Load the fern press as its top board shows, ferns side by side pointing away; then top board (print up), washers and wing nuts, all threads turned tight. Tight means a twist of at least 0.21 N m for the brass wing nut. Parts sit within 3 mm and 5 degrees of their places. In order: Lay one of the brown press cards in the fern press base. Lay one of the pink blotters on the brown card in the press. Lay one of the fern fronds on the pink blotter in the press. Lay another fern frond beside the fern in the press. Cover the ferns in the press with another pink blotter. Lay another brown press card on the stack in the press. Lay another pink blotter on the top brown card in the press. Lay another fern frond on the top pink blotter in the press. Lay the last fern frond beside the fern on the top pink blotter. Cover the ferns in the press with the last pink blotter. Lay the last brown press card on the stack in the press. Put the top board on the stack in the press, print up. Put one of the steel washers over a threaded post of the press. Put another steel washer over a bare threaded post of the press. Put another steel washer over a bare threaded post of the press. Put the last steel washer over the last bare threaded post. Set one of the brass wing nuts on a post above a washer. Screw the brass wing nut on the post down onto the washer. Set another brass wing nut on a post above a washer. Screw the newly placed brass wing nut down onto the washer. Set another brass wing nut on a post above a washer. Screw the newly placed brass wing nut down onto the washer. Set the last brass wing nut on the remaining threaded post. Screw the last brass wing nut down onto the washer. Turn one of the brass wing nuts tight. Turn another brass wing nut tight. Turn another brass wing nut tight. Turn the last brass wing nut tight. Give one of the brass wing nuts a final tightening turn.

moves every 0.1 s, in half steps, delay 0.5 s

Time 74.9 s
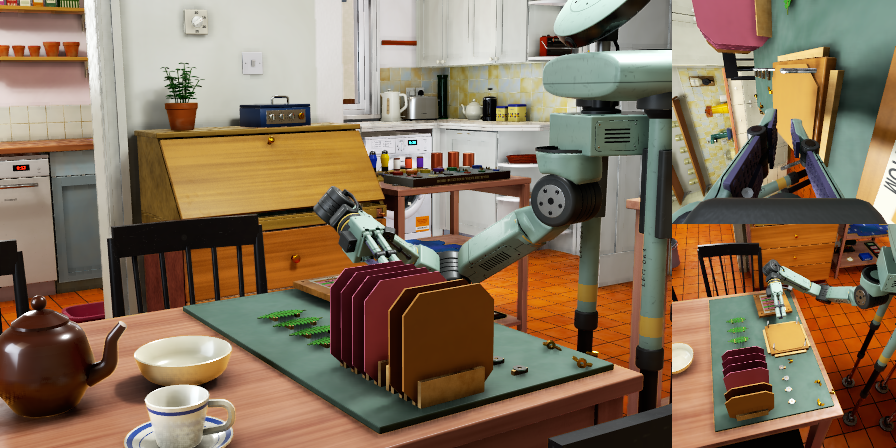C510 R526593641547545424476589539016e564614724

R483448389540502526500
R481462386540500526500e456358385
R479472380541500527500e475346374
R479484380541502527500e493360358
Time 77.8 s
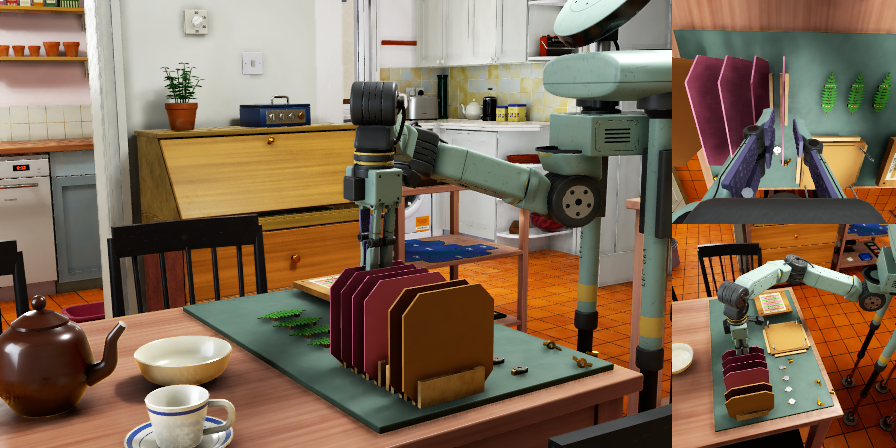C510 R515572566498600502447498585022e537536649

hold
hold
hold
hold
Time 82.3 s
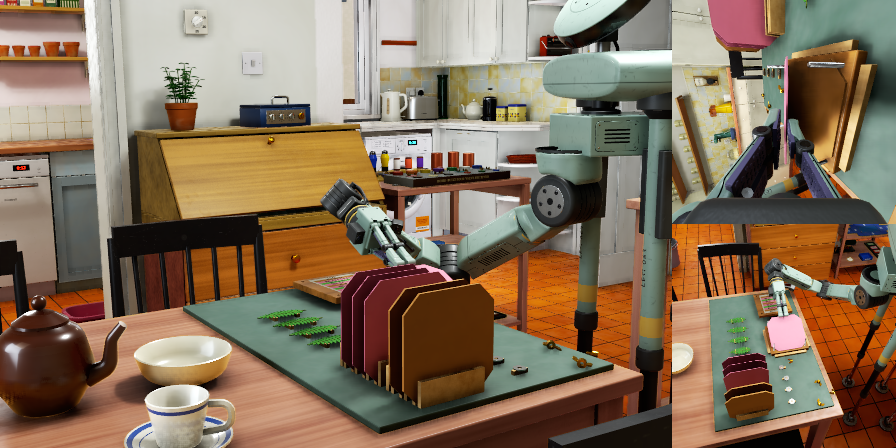C510 R530590639547542422478591536009e566612728

R494530509
R498526504
R500522500
R498518501
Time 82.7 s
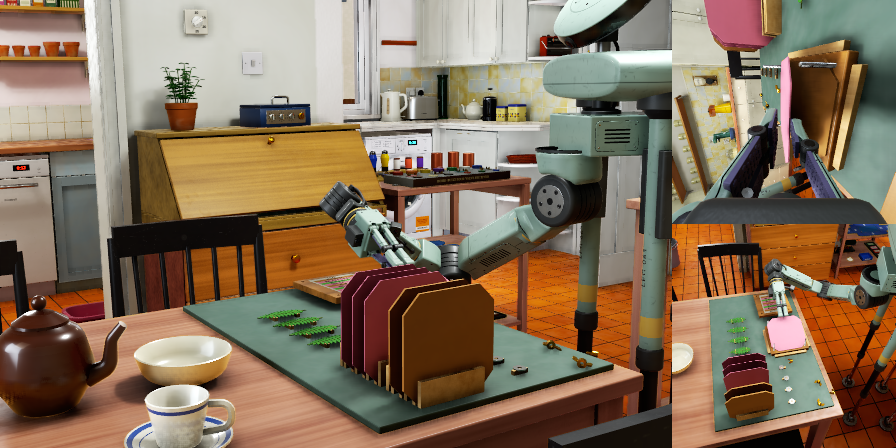C510 R529592640547542422478591536015e567613728

R495514506
R494506512
R493502515
R490500514
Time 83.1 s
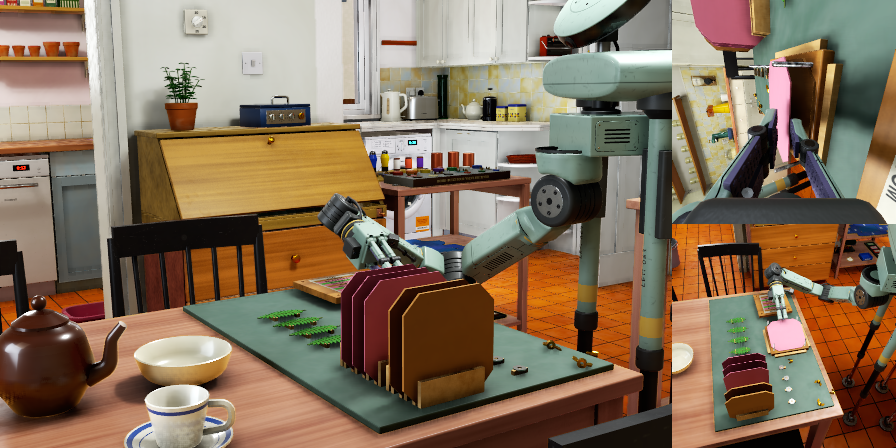C510 R528598642547542422478591535015e569616727

R494502509
hold
R500500500
hold
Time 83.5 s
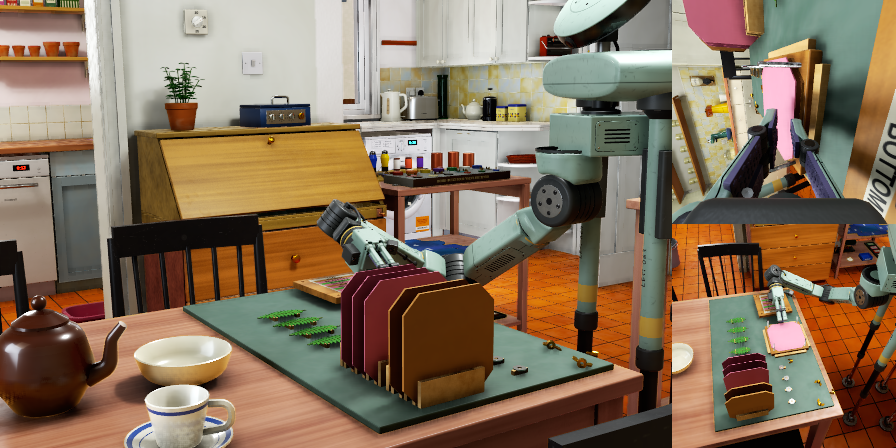C510 R528601643547542422478591536015e570617727

hold
hold
R496470491503500500500
R491440480504500502504e463454506
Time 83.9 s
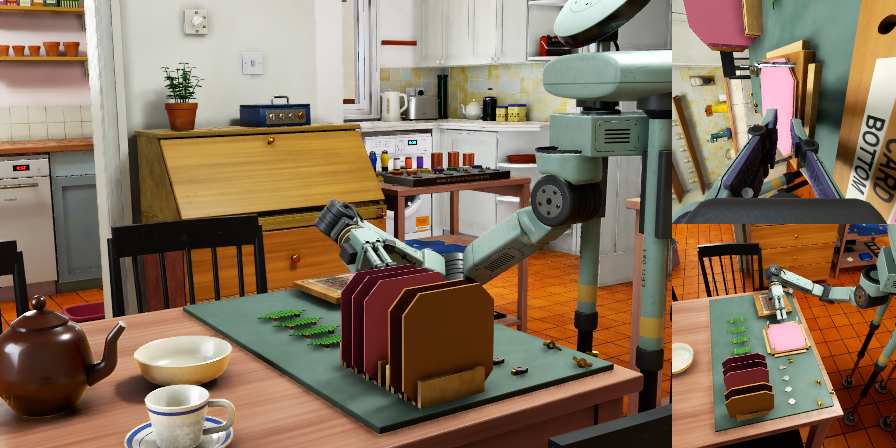C510 R526601645547542422478591536015e570617727

R484432463513500508500e442430504
R475444447522500514511e431416495
R466460431534500520500
R459466421542500525510
R456474416546500527500
R455478415547502528509
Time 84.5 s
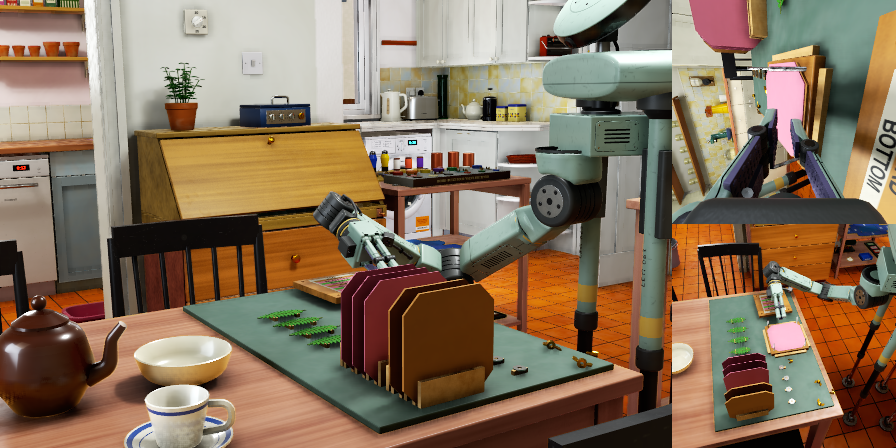C510 R526596643547543423477590537016e567613728

R455484415545502529500
R457488418545502529509
R457494418545502529500
R456498416547502528509e467376391
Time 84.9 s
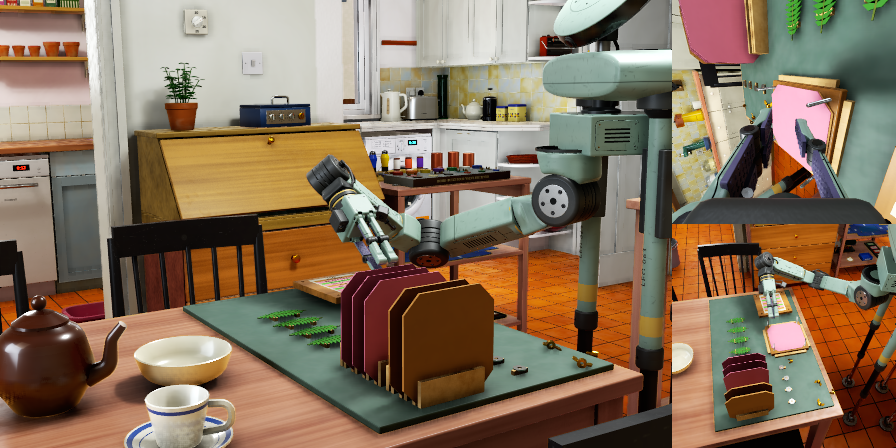C510 R519586630540565435466576555030e550593724

R455502419545502529500e480380382
R456508423544500528505e493400375
R466526438532500521500e497450395
R473546455520502515500e497488426
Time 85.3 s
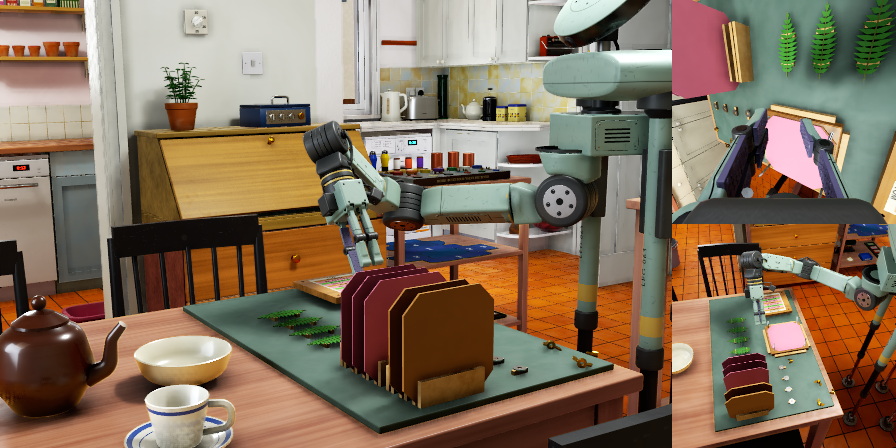C510 R510583613525588460454547575042e536569708

R480570472510502508500e495520462
R487578482
R494556492
hold
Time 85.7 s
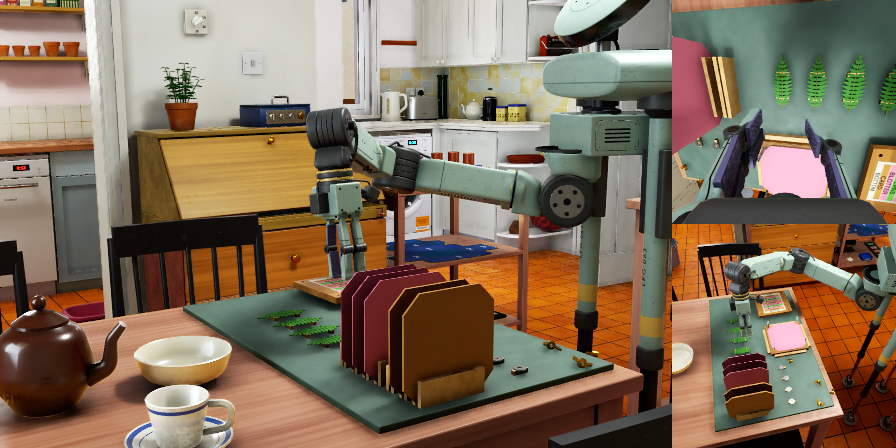C510 R502583596507599490448512585053e531546683

hold
hold
R500518500500498500500
R502536499
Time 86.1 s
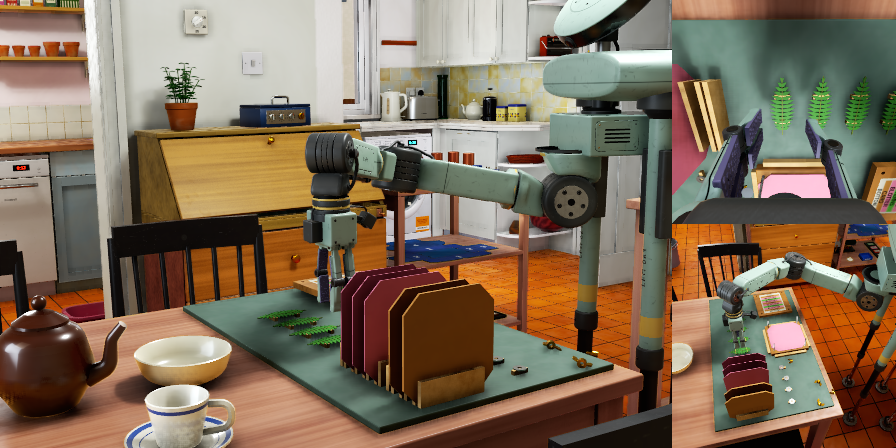C510 R498594589501600500448500586053e530547672

R503544500500498500500
R501536502
R500528500
R500524500
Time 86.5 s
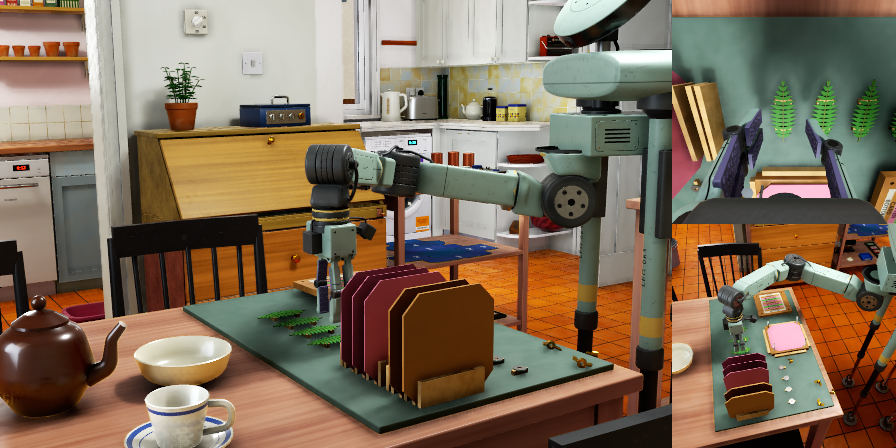C510 R498597589500600500448500586053e530549672

hold
R500504500
hold
R500500500500500500488
